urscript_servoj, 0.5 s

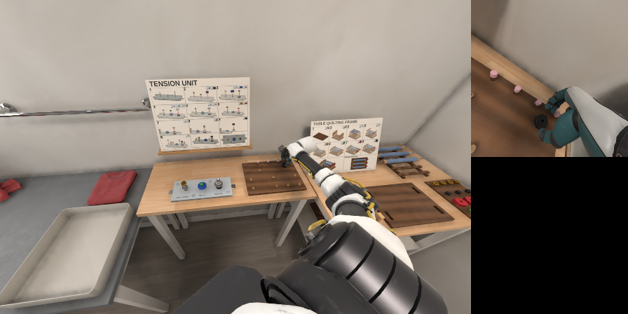R joints 7 57 67 47 -48 18, 417 -687 855, 0 1 -100, 84 -54 0, 40, tips 15 19 124, 24 74 126, 6 75 125, -10 41 65, -22 39 59. Torso joints 375. Base. Head -37 41. Camera 68 -57 1483, 59 -45 -67, -60 -80 1
servoj([0.1238, 1.0020, 1.1756, 0.8158, -0.8323, 0.3159])
rq_move(149)
set_thumb([0.015, 0.019, 0.124])
set_index([0.024, 0.074, 0.126])
set_middle([0.006, 0.075, 0.125])
set_ring([-0.010, 0.041, 0.065])
set_little([-0.022, 0.039, 0.059])
set_torso([0.375])
set_base([0.000, 0.000, 0.0000])
set_head([-0.6417, 0.7193])

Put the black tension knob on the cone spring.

servoj([0.1418, 0.9737, 1.1422, 0.8014, -0.8181, 0.2902])
rq_move(150)
set_thumb([0.015, 0.020, 0.124])
set_ring([-0.010, 0.041, 0.066])
set_little([-0.021, 0.039, 0.059])
set_base([0.000, 0.000, -0.0001])
